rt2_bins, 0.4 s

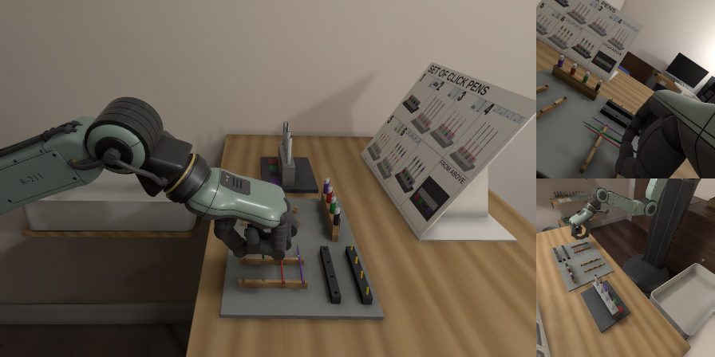R 647 -130 879, 21 7 -97, 96 -18 20, 0, tips 22 47 128, 25 63 131, 8 52 81, -13 49 72. Camera 544 -578 1225, 20 88 -43, 98 -21 3

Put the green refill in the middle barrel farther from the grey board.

0 143 170 151 87 116 152 255 128 128 128 128 128 128 128 128 128 128 128 128
